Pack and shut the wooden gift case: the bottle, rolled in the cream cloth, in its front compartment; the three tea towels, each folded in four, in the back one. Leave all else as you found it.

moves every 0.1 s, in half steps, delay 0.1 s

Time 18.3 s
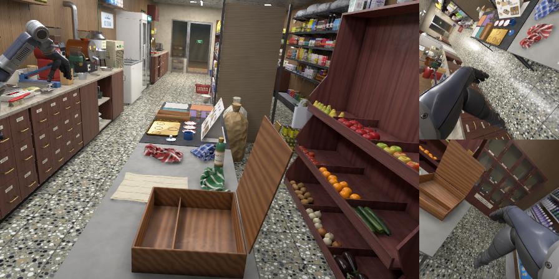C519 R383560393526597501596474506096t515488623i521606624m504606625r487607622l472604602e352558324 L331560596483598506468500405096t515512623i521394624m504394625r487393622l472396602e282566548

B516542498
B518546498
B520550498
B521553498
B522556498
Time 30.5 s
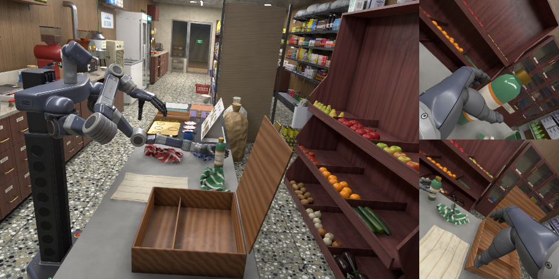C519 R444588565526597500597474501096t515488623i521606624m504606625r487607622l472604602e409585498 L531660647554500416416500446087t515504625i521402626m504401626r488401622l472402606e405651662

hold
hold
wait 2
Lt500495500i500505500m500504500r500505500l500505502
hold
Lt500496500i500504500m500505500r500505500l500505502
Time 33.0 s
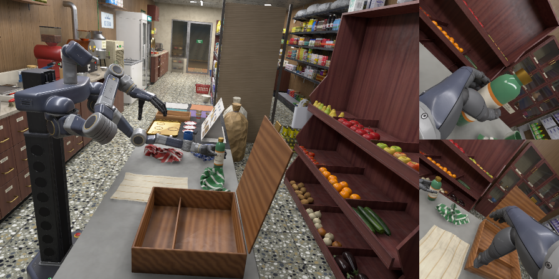C519 R444588565526597500597474501096t515488623i521606624m504606625r487607622l472604602e409585498 L531660646554501416416500446048t515489624i521427625m504426625r488425621l472411609e405651662

hold
Lt502464492i499519495m500513497l500502501
Ll500501500
hold
hold
hold
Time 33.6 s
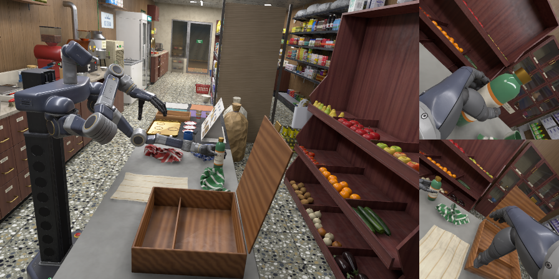C519 R444588565526597500597474501096t515488623i521606624m504606625r487607622l472604602e409585498 L531660646554500416416500446047t516489625i521427625m504427626r488426621l473415610e405651662

R495502494 L494486500e495502510
R492506488500498500500 L493472501e489508515
R491506484 L490460501e489508515
R491506481499498501500 L487454501
R490508480500496503500e484514479 L485452498
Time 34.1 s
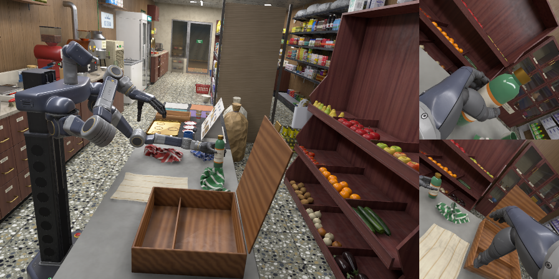C519 R443589562525597500597475503096t515488623i521606624m504606625r487607622l472604602e407588495 L529654647554501416416499446047t514489624i520427625m504427626r487425622l473416610e402653665

R490512480e478514472 L485450498501500499500
R490512477501496501500e476516473 L483456493503502500500
R489512475e471512470 L482462492505502503500
R489512472499496501500e462506467 L477468489510504505500
R489514472499496501500e465512470 L471474483512506505500
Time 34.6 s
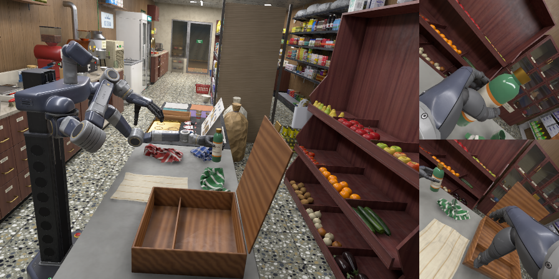C519 R441593556524597501597476506096t515488623i521606624m504606625r487607622l472604602e399590487 L525644645553506415415501447047t514489624i520427625m504427626r487425622l473416610e398654672

R489514472500496503500e462516467 L467482478515506505500
R487516471500496503500e454510466 L466486474517506507500
R486516469500494503500e449510467 L463492471518508508500
R488516468500494503500e458520473 L462492469521508508500
R486516467500496503500 L461494468522508510500
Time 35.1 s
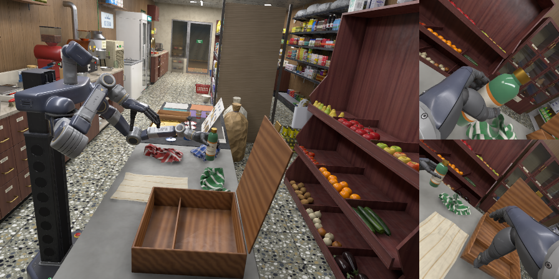C519 R438597548521598502597479511096t515488623i521606624m504606625r487607622l472604602e387594478 L516643638546524415412503453047t514489624i520427625m504427626r487425622l473415610e394654679

R486518467500496503500 L459494467522508510500e495496515
R488518465500494503500 L459494467522508510500e498494515
R488518465500494503500 L458494465522510510500
R485518465500494503500 L458494465522510510500
R485520468500496503500 L458494465525510510500
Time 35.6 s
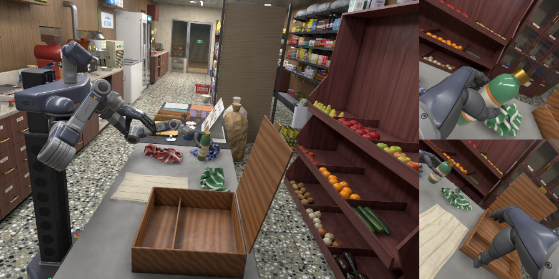C519 R435603538518598503597481516096t515488623i521606624m504606625r487607622l472604602e378605474 L505643628536545419408504461047t514489624i520427625m504427626r487425622l473415610e393654682

R485524471500496503500 L457492464525510510500
R484528476500494503500 L455494462525510510500
R483532483498494504500 L455496462525508510500
R482536489498496504500 L457496464525508510500
R481538493498496504500 L457494464526510511500
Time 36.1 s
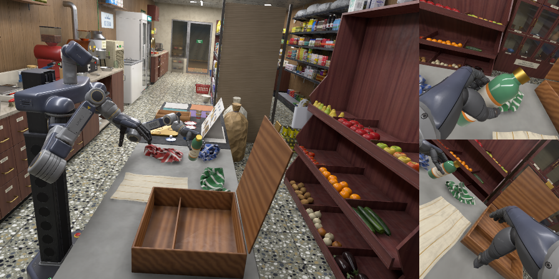C519 R431611532515599503597485521096t515488623i521606624m504606625r487607622l472604602e370617474 L493644618525566430405504469047t514489624i520427625m504427626r487425622l473415610e396651682

R481538493498496504500e472532501 L457496464525510513500e530468503
R481538493498496504500 L457498461525510510500e530470500
R481538493498496504500 L454502458526510509500e529474493
R482538495498496504500 L452506455525510507500e528478486
R482538495498496504500 L450512453525508507500e525480483
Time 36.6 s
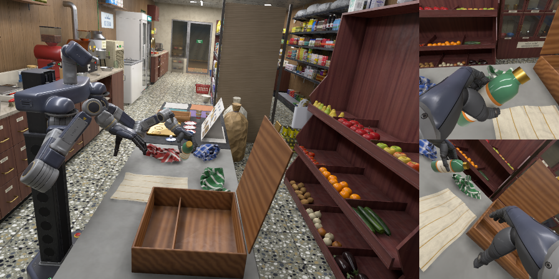C519 R426622530511599503596489525096t515488623i521606624m504606625r487607622l472604602e362626475 L481646608513583446402501479047t515489624i520427625m504427626r487425622l473415610e403644681

R482536495500496503500 L450518450525508504500e527482479
R482536495500496503500 L449520449525508504500e526484475
R480536496498496504500 L449522449525510504500e526484469
R483534496498496504500 L450522450525510504500e528484465
R483534496498496504500 L452522452524508503500e528484462
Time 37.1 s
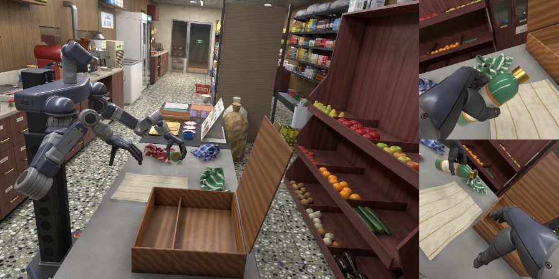C519 R422632529508600502596492528096t515488623i521606624m504606625r487607622l472604602e356635478 L469652596506593464401502486047t515489625i520427625m504427626r487425622l473415610e408641676

R483532496498496504500 L453520453524508503500e527484458
R483530496 L454520455522508504500e524484455
R483530496499498501500 L456520456522508504500e521484452
R485530498498496504500 L458520459521506503500e518486451
R486528496498496504500e486534526 L461520462518506502500e515488454
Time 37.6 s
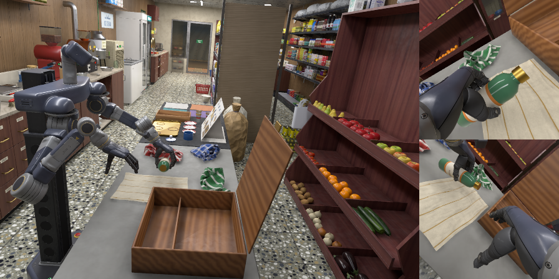C519 R418642527504600501595496531096t515488623i521606624m504606625r487607622l472604602e347645484 L455660583502599487400501494047t516489625i520427625m504427626r487426622l473414610e416636661

R489526497e487536528 L466522468515506502500e509494459
R487526498499498501500 L470524473514504501500e506498465
R487524498499496501500 L474526480511504501500e502502472
R487520498500496503500 L480528486507504502500e497506481
R489518499500498503500 L486530491504502502500e495508488
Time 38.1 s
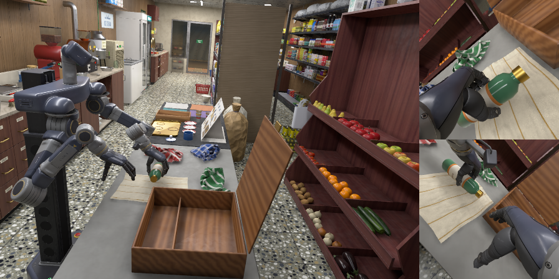C519 R415649526502600501594498534096t515488623i521606624m504606625r487607622l472604602e342652491 L448668576500600498400500498047t516489625i520427625m504427626r488426622l473414610e416637653

R492518500 L489530494503500500500e496508493
R492516500499498501500 L492526497
R492512500499498501500 L493522498
R493506501 L496510498
L497500500
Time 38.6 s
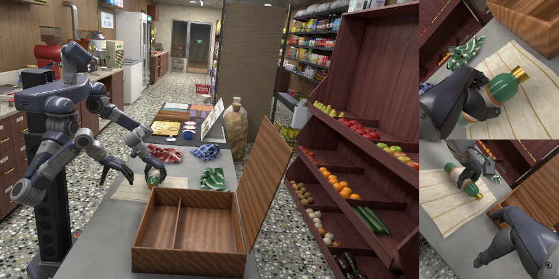C519 R414653525500600500594500535096t515488623i521606624m504606625r487607622l472604602e339655494 L447675574500600500400500498047t516489625i520427625m504427626r487426622l473414610e415639652

hold
R499498501 Lt500464491m501512496r500505499l500498499
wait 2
R498498504 L497496503503500500500
L498496504
R498498504
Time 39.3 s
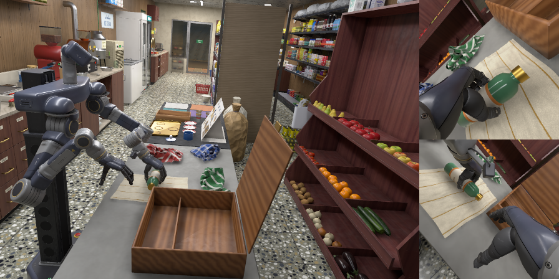C519 R414653525500600500594500535096t515488623i521606624m504606625r487607622l472604602e339655495 L446675575500600500400500498047t516489624i520427625m504427626r487426622l473415610e415639651

hold
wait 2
L497496503
L496498501
L496502501t499465491
L497504500
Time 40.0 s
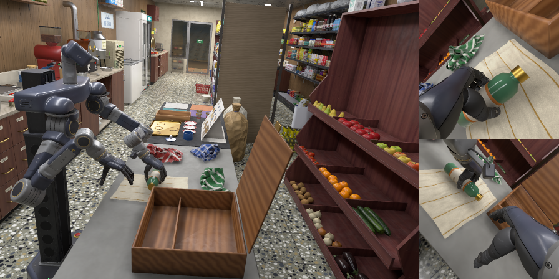C519 R414653526500600500594500535096t515488623i521606624m504606625r487607622l472604602e339655494 L446676575500600500400500498047t516489624i520427625m504427626r487426622l473415610e415640652

L499504501
L499502501
L497500503
L497500503
hold
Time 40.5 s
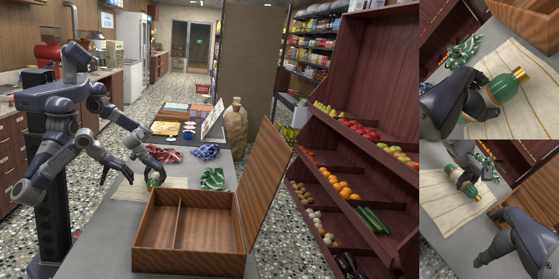C519 R414653526500600500594500535096t515488623i521606624m504606625r487607622l472604602e339655494 L446677575500600501400500499047t515489624i520427625m504427626r487426622l473415610e414640652

hold
L499496501
hold
L499498501t499473495i500514497m500509497r500503499
L499498501497500500500t500491499i500505499m500503499r500501500l500499500
Lt500501500i500499500m500499500r500499500
Lt500502500i500498500m500498500r500498500l500498499
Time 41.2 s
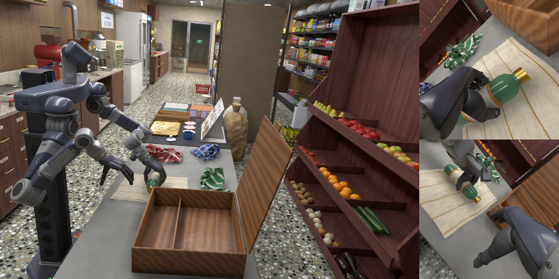C519 R414653526500600500594500535096t515488623i521606624m504606625r487607622l472604602e339655494 L446678574500600500400500498050t515491624i521426625m504426626r487425621l473414610e414641652

Lt500502500i500497500m500497500r500496500l500497499
Lt500502500i500496500m500496500r500495500l500495499
Lt500508500i500486500m500487500r500488500l499486495
Lt500513500i500480500m500480500r500482500l499484493
Lt500508500i500485500m500484499r500485500l499488494
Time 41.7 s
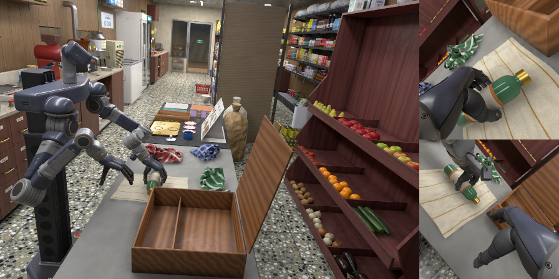C519 R414653526500600500594500535096t515488623i521606624m504606625r487607622l472604602e339655494 L446678574500600500400500498075t515501624i521410626m504411626r487411622l472402606e414641652

Lm500492499
Lt500499500l500498499
Lt500499500l500499500
Ll500501501
Ll500503502
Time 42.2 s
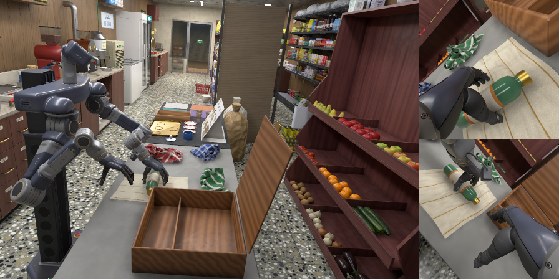C519 R414653526500600500594500535096t515488623i521606624m504606625r487607622l472604602e339655494 L446678574500600500400500498085t515503624i521404626m504403625r487403622l472399604e414641652

Ll500504502
Rt500504501i500496501m500496500r500496500l500497502 Ll500502501
R498502510t500512501i500488501m500488500r500488500l500491505 L497486503
R498504518t500511501i500486501m500488500r500488500 L497472503
R496506525500498500500t500512500i500489500m500488500r500489500l501491504 L496458501
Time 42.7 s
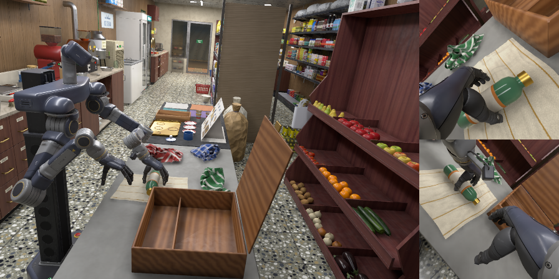C519 R414653527500600500594500535082t515498624i521594626m504596625r488596622l472597606e339656495 L446675575500600500400500498084t515503624i521404626m504403625r487403622l472403606e415640652

R496508528t500512500i500489500m500488500r500488500l501490503 L494452503e513476494
R495508534t500512500i500489500m500488500r500488500l500490502 L493448504e514474495
R495510537500498500500t500512500i500489500m500488500r500488500l500488501 L490448509500502500500e513478499
R495512539t500505500i500499500m500499500r500495500l500495500 L476460518500508500500
R496510541t501518498i500492499m500496499r500496500l500496500 L462472529500512500500
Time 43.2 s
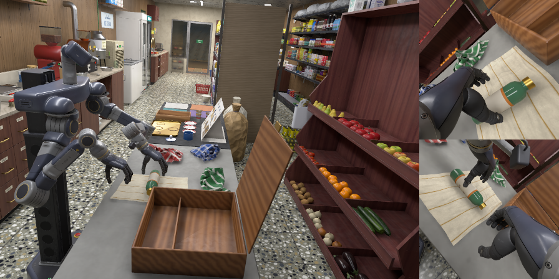C519 R413657536500600500593500537050t515515624i521579626m504580625r488579622l473581609e341658497 L443662576500600500400500501084t515503624i521404626m504403625r487403622l472403606e418635652

R496510544500498500500t500503500i500497500m500497500 L450482540500516500500
R495512545t501511498i500491499m500493499 L444490545500520500500
R495516542500498500500t499494500i500501500m500498500 L442496543500520500500
R495518539 L442500541501518501500e485510546
R495524534t499493501 L444514536501516501500
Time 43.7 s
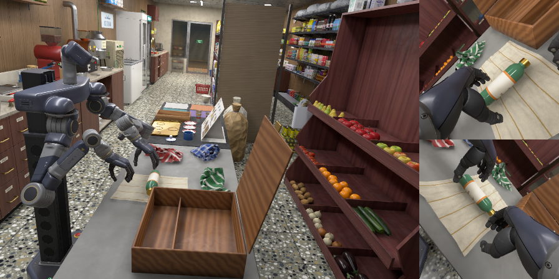C519 R412661547500600500592500538040t515520624i521575625m504576625r488577622l472579609e344662501 L429660587500600500402500518084t515503624i521404626m504403625r487403622l472403606e414638664

R496530528 L449526532500516500500
R496532522e474504510 L452532527500516500500
R497530521e477488489 L456534523500514500500
R496528517e483478472 L459534520501512501500
R495526515e489474467 L463530519501510501500
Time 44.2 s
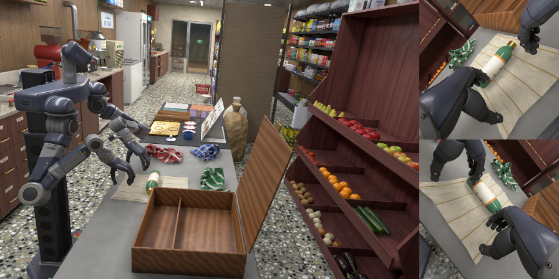C519 R412669554500600500592500538044t515517624i521576625m504576625r488577622l472579609e339661501 L417669595500600500405500531084t515503624i521404626m504403625r487403622l472403606e406644675

R496520514e494478473 L469524517500508500500
R497516511e498482480 L475518511500508500500
R498510507 L485510508
hold
hold
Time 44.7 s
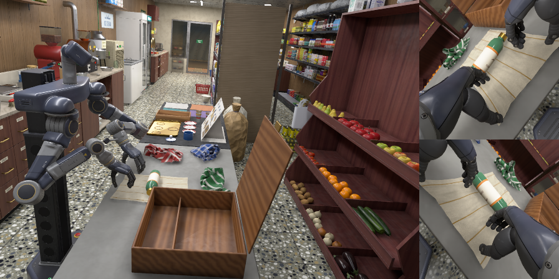C519 R412673556500600500592500538044t515517624i521576625m504576625r488577622l472579609e338657497 L412673597500600500407500536084t515503624i521404626m504403625r487403622l472403606e402646680

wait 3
L499500499
hold
hold
L499500501
hold
Lt500495500i500503500m500504500r500504500l500503501
R497502500e500492492 L499502501t500487500i500511500m500512500r500512500l500510503
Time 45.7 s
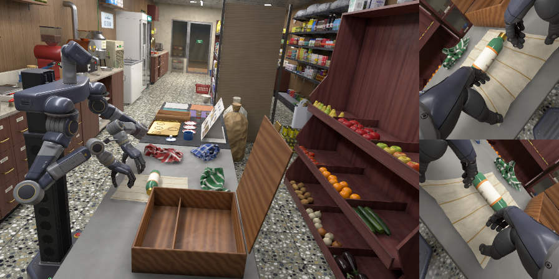C519 R412673556500600500592500538044t515517624i521576625m504576625r488577622l472579609e338657497 L412673597500600500407500536082t515502624i521405626m504404625r487404622l473404606e402646680

R497504500e501486483 L499504501t500488500i500511500m500512500r500512500l500508503
R499506501e502484482 L499506501t500488500i500510500m500512500r500512500l500510502
R499508501e502484482 L499508501t500490500i500510500m500510500r500506500
R499508501e501482483 L497508500t500491500i500504500m500502500r500504500l500506500
R499510501e501482483 L497510500t499500500i500502500m500502500r500503500l500501499
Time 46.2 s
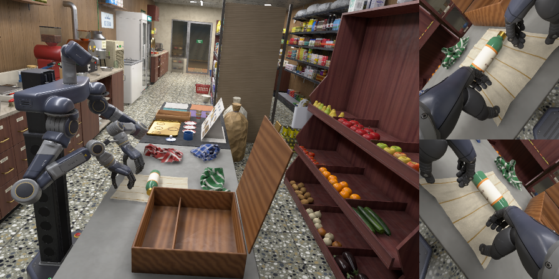C519 R412675556500600500592500538044t515517624i521576625m504576625r488577622l472579609e338653492 L412675597500600500407500536047t515483624i521421626m504421625r487420622l473418610e402646681

R499510501e501482483 L499510501t500495499i500505499m500503499r500504500l500503500
R497510500e501484483 L499510501t502480496i500513498m500508499
R497512500e502484485 L499512501t501496500i500503500m500501500l500502500
R499512501e502484485 L499512501t500506501i500497501m500499501
R499510501e504484486 L499510501
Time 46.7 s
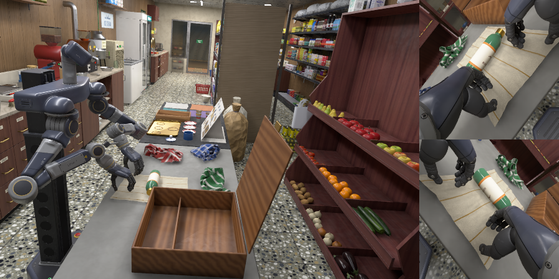C519 R412678556500600500592500538044t515517624i521576625m504576625r488577622l472579609e339648488 L412678597500600500407500536036t516477624i521426625m504424625r487423622l473421609e400647682

R499510501e504484486 L499510501
R499508501e506484486 L499510501
R499508501e506486486 L497508500
R497508500e508486488 L497506500
Re508486488 L500504500
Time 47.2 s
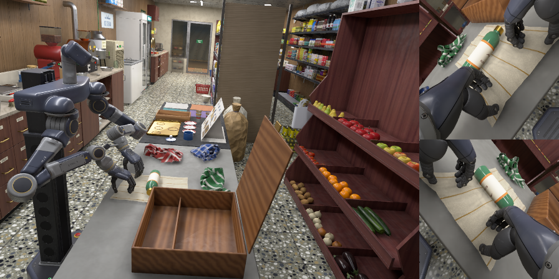C519 R412681556500600500592500538044t515517624i521576625m504576625r488577622l472579609e340644484 L412681597500600500407500536043t515482624i521424626m504424626r487423622l472421609e399647683

R499502501 L500502500
R499500501 L499500501
hold
hold
R499502501e506494495 L499502501
R499504501e509486489 L499504501
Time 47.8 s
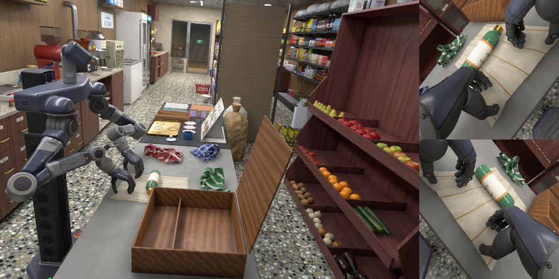C519 R412681556500600500592500538044t515517624i521576625m504576625r488577622l472579609e341643483 L412681597500600500407500536043t515482624i521424626m504424626r487423622l472421609e399647683

R499504501e511484488 L499506501
R499504501e509488489 L497504500
Re507492493 L497502500
hold
Rt501500500 Li501500500
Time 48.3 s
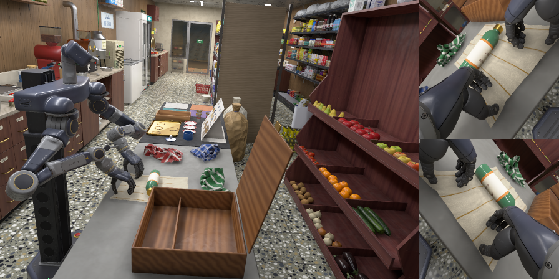C519 R411682556500600500592500538044t514517624i521576625m504576625r488577622l472579609e343639481 L412682597500600500407500536043t515482624i520424626m504424625r487423622l472421609e399647683

hold
Rt501505500i500496500m500496500r500496500l500497500 Lt500496500i501505500m500505500r500504500l500504500
Rr500495500l500496500e504496496 Lt500495500i500506500r500505500l500505500
R500502500i500495500m500496500r500495500l500496500e510490491 L497504500i500506500m500505500r500505500l500505500
R500504500t500504500i500495500m500496500r500495500l500496500e513486491 L499504499t500496500i500507500m500506500r500505500l500505500
Rt500504500i500495500m500496500r500495500l500496500e512486492 Lt500496500m500505500r500505500l500505500
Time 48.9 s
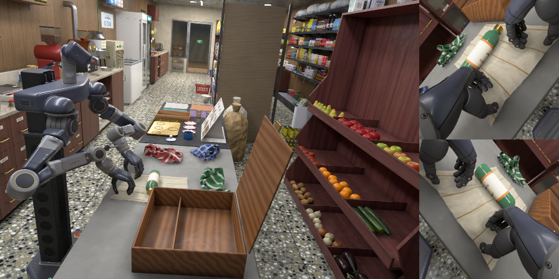C519 R412682556500600500592500538036t515521624i521572625m504571625r488571622l472574609e345637479 L412682597500600500407501536033t515478624i521429626m504430626r487430622l472427609e399648683

R500504500t500504500i500495500m500496500r500495500l500496500 L499506501t500496500i500508499m500506500r500505500l500505500
R501506501t500505500i500494500m500496500r500495500l500495500 L499506501t500496500i500508499m500506500r500505500l500505500
Rt500505500i500494500m500496501r500495500l500495500 Lt500496500i500503499m500506500r500505500l500505500
R500506500t500505500i500493500m500496501r500495500l500495500 L499506501t500495500m500506500r500505500l500505500
R500506500t500505500i500493499m500495500r500495500l500494500 Lt500495500m500506500r500505500l500505500
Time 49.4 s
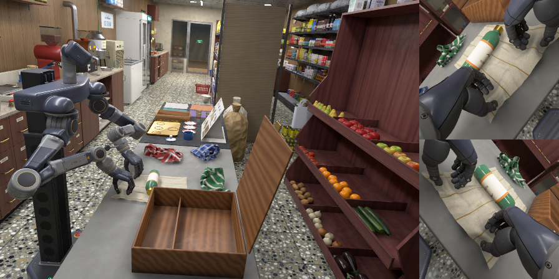C519 R412682556500600501592499538024t515526625i521567626m504565626r488563622l472567609e347637479 L413682597500600499407500536021t515473625i521434625m504439626r487438622l472435609e399647683

Rt500505500i500492499m500494499r500494500l500494500 L500506500t500495500m500506500r500505500l500505500
R500506500t500505500i500492499m500494500r500494500l500494500 L500506500t500495500m500506500r500505500l500505500
Rt501506500m500495500r500494500l501494500 L500506500t500494500m500500499r500505500l501505500
R503506500t501506500i500494500m500495500r500494500l501494500 Lt500494499r500506500l501505500
Rt501507500i500495500m500495500r500494500l500494500 L503506500t501493500m500498500r500506500l500505500
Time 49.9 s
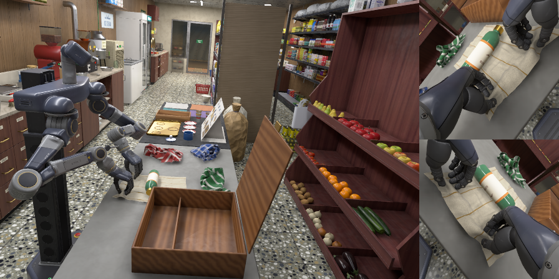C519 R413682557500600500592500538010t514531625i521557625m504556625r488554622l473557610e348637479 L413682596500600500407500536014t514467625i521434625m504443625r487446622l473443609e399647683

R503506500t501508499i500495500m500495500r500494500l500494500 Lr500506500l500505500
Rt501509499i500494500m500495500r500495499l500494500 L506506500t501493499r500505500l500505500
R506506500t500508499i500494499m500494499 Lt501491499l500504500
Rt500506500i500494499m500495500 Lt500491499
R503506500t501511497i499494498m500497499 L503506500
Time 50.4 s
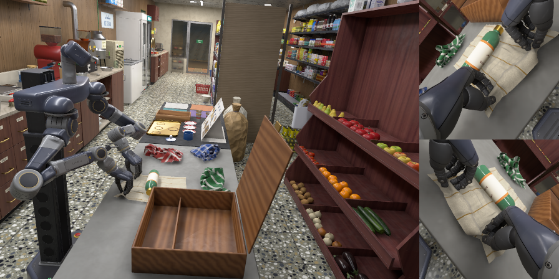C519 R413682557500600500592500538000t515537626i522551626m504549626r487547621l472549610e348638479 L413682596499600500407500536008t515461625i521434625m504441626r487453622l472450609e399647682

Rt503527489i498486494m501493496 L504506499t500492499
R501508499t505541478i497479489m501488493 Lt501491497i500503500m500503499r500490500l500494500
Rt506544475i497477488m501488493 Lt503476489i499511497m501507497r500491500l500491500
L501506501t505466480i499518494m501511495
Lt505467479i499518493m501511495
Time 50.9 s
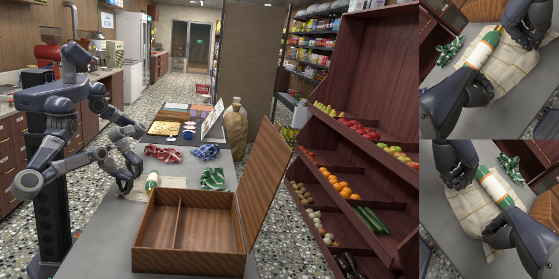C519 R414682557500600501592500538000t514539625i521549625m504549625r487547621l472549610e349638479 L414682596500600500407500536000t516450622i521437624m504443625r487444622l472443609e399647682

Rt507542476
hold
R501504499 L500500503
R503494497 L501492501
R506482497 L504482502
R507470499 L507470502e516486497
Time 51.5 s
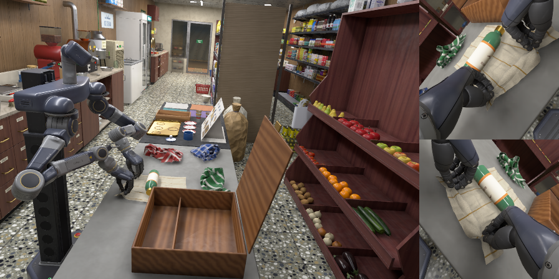C519 R415680557500600500592500538000t513539625i521549625m504549625r487547621l472549610e350638479 L415681596500600500407500536000t517450622i521437625m504444625r487444622l472442609e400647682

R510464502 L510462502
R514462501 L514462504
R518464500 L518464502
R520466501 L521466503
R520468501 L518468502
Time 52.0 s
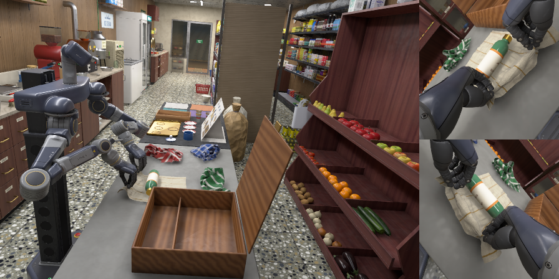C519 R419671557500600500592500538000t513539625i521549625m504549625r487547621l472549610e358636478 L419671596500600500407500536000t517449622i521437625m504444625r487444622l472442609e404643681

R516474499 L515474502
R510482499 L511480503
R506490500
L500496500
hold
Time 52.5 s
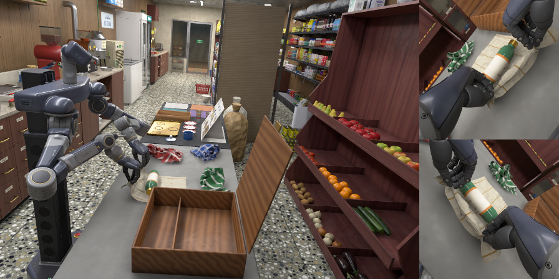C519 R422666557500600500592500538000t513539625i521549625m504549625r487547621l472549610e363634478 L422666596500600500407500536000t517449622i521437625m504444625r487444622l472442609e406641680

L499500501
hold
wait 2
L498500504
hold
L499500501
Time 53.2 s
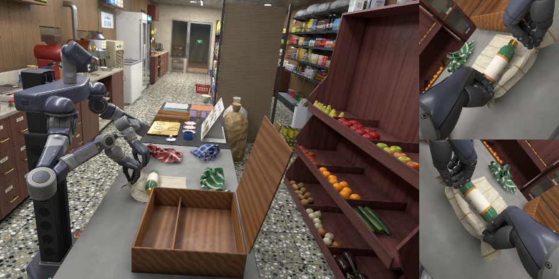C519 R422667557500600500592500538000t513539625i521549625m504549625r487547621l472549610e363635478 L422667597500600500407500536000t517449622i521437625m504444625r487444622l472442609e406642680

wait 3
R504496502 L504496502
R511492501 L513492502
R518490500 L518490502
R521488500 L518490502e507486505
R523486501 L521488503
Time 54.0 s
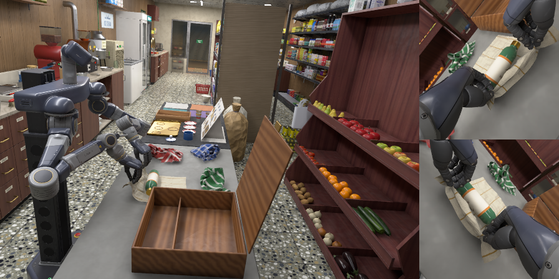C519 R425665556500600500592500538000t513539625i521549625m504549625r487547621l472549610e366634479 L425665597500600500407500536000t517449622i521437625m504444625r487444622l472442609e407640681

R525486501 L527484503
R530486500e530484500 L530484503
R531486502 L531486505
R534488502 L532490503
R535494501 L535494503
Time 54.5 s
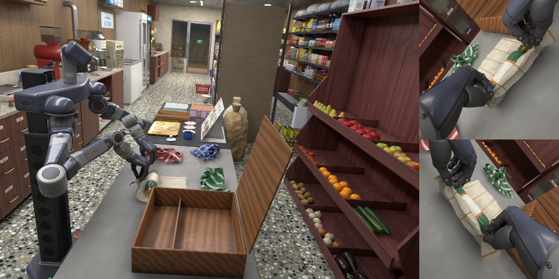C519 R433662557500600500592500538000t513539625i521549625m504549625r487547621l472549610e373631479 L432662597500600500407500536000t517449622i521437625m504444625r487444622l472442609e408637681

R537502499 L535502503
R538506501 L538508504
R538510501499500499500 L540510502e501494504
R538512501 L540510502
R538512501 L538512504
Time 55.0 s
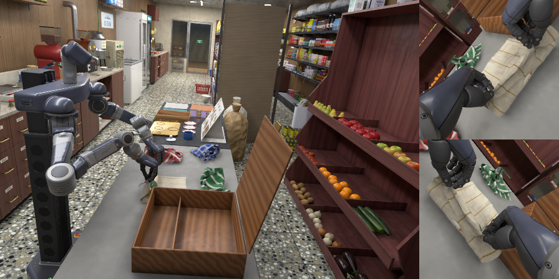C519 R444663557500600500592500538000t513539625i521549625m504549625r487547621l472549610e380630482 L444663597500600500407500536000t517449622i521437625m504444625r487444622l472442609e409636681

R538512501 L538512504
R538510501e522496510 L538510504
R538508501e524494508 L537508502
R535508501e522496510 L535508503
R535508501 L535508503
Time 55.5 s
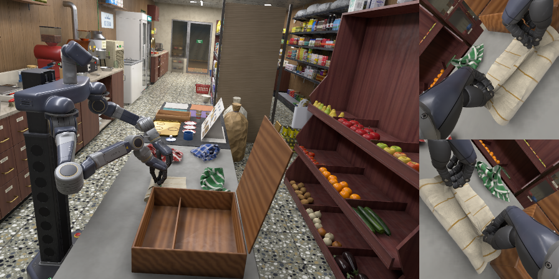C519 R455666557500600500592500538000t513539625i521549625m504549625r487547621l472549610e386630484 L455666597499600500407499536000t517449622i521437625m504444625r487444622l472442609e410635680

R533506500 L532506503
R530506500 L530506503
R527506500 L525506501
R523504501 L524506503e506492497
R518502500 L520504504
